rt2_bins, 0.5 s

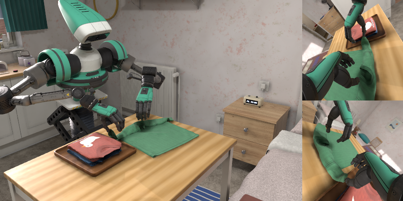R 479 -180 74, 18 11 -98, 83 52 22, 47, tips 15 16 124, 21 78 125, 4 78 125, -13 78 122, -27 81 109. L 493 -10 86, -1 0 -100, -43 90 0, 47, tips 15 -16 124, 21 -78 126, 4 -78 125, -13 -78 121, -28 -80 109. Base. Camera 1342 -932 604, -61 72 -33, 77 64 -2

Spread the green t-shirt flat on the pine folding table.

0 127 137 130 124 134 128 130 128 128 128 128 128 128 128 128 128 128 128 128 128 128 128 128 135 127 131 129 139 130 128 128 128 128 128 128 128 128 128 128 128 128 128 128 128 128 128 128
